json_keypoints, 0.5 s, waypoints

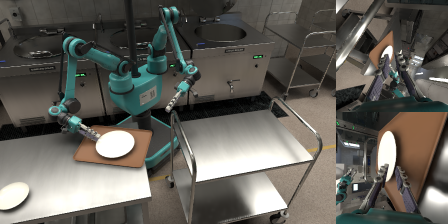R 281 -581 778, 83 36 -43, -39 -17 -90, 22. L 526 -251 913, 4 -90 -43, 42 -38 83, 17. Camera 1221 -1054 1699, -52 60 -61, 75 66 0
{"right": {"points": [181.0, -624.7, 829.4, 288.7, -577.6, 797.4, 272.4, -584.8, 759.4]}, "left": {"points": [521.8, -142.8, 964.7, 533.9, -258.0, 928.0, 518.3, -243.8, 897.2]}}

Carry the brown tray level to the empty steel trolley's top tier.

{"right": {"points": [161.7, -639.3, 874.1, 260.6, -613.8, 808.4, 239.3, -627.5, 781.5]}, "left": {"points": [518.6, -201.1, 944.6, 513.6, -307.7, 886.8, 519.4, -285.6, 857.3]}}
